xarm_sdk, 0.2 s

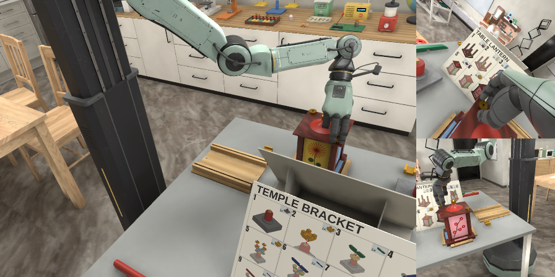R 628 236 201, 0 1 -100, 14 -99 -1, 24, tips 19 36 148, 31 79 150, 7 79 149, -13 52 68. Base. Camera 744 -627 824, -47 65 -60, 85 51 -11
arm.set_servo_cartesian([627.8, 236.1, 201.3, -179.6, 0.2, 7.8])
arm.set_gripper_position(180)
arm.move_thumb(19.1, 35.6, 148.3)
arm.move_index(31.5, 79.0, 149.8)
arm.move_middle(7.3, 79.2, 149.3)
arm.move_ring(-13.4, 51.8, 67.5)
base.move(0.0, 0.0, 0.0)

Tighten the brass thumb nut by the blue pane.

arm.set_servo_cartesian([627.7, 235.2, 201.2, -179.9, -0.2, 23.8])
arm.set_gripper_position(213)
arm.move_thumb(19.2, 33.4, 148.3)
arm.move_index(31.4, 80.0, 149.8)
arm.move_middle(7.3, 81.9, 149.4)
arm.move_ring(-13.4, 50.9, 69.5)
base.move(0.2, 0.0, 0.0)
